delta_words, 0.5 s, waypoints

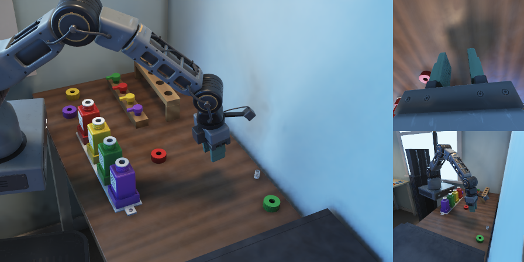R 86 870 1028, 14 99 7, 45 0 -89, 32. Base. Camera 1728, 3 62 79, 100 -5 0

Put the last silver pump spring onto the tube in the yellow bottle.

R right 112 down 44 away 5 tipaway 2 tipright 4 open 1 B500500500
